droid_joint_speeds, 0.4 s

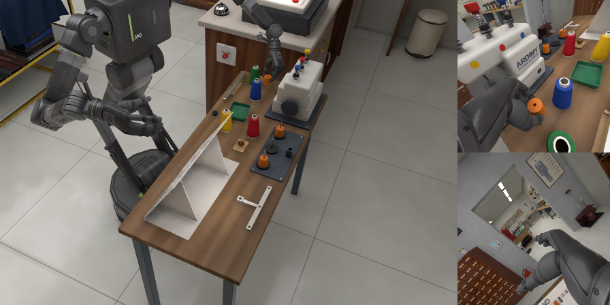R joints 12 49 19 109 -94 44 -121, 501 -350 488, 46 88 -7, 89 -46 7, 96, tips 15 -12 123, 21 106 124, 4 106 125, -13 107 122, -28 104 102. L joints 12 79 -47 71 146 -43 -60, 343 500 79, -13 -38 -92, -96 29 2, 19, tips 15 -22 124, 15 -68 125, 7 -44 64, -10 -41 57, -22 -41 52. Torso joints 386. Base. Camera 1235 -917 1240, -43 55 -71, 77 64 3

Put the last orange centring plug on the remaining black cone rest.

[0.00, 0.00, 0.00, 0.00, 0.00, 0.00, 0.00, 0.00, 0.000, 0.000, 0.000, 0.000, 0.000, 0.000, 0.000, 0.000, 0.000, 0.000, 0.000, 0.000, 0.000, 0.000, 0.000, 0.19, 0.37, -0.10, 0.96, -1.01, 0.71, 1.71, 0.96, 0.000, 0.000, 0.000, 0.000, 0.000, 0.000, 0.000, -0.003, -0.001, -0.002, -0.006, -0.005, 0.000, 0.000, 0.000, 0.000, 0.000, 0.000, 0.000]
